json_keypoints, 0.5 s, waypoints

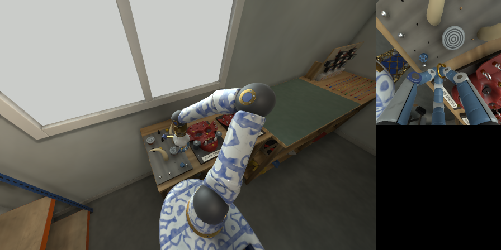R 388 -61 964, -4 0 -100, 45 -89 -1, 0, tips 0 -6 148, 5 3 148, -6 4 147. Base. Camera 10 111 1612, 60 -34 -72, -49 -87 0
{"arm": {"points": [392.0, -60.9, 1084.4, 383.2, -52.2, 964.6, 392.3, -70.1, 964.3], "thumb": [0.0, -6.3, 147.5], "index": [5.0, 3.1, 147.9], "middle": [-6.2, 4.1, 147.4]}, "base": [0.0, 0.0, 0.000]}

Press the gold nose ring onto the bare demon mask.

{"arm": {"points": [437.4, -255.7, 1116.1, 413.7, -246.2, 998.4, 422.6, -264.0, 996.9], "thumb": [0.0, 0.6, 143.5], "index": [-3.6, -2.6, 142.4], "middle": [2.8, -1.8, 142.7]}}
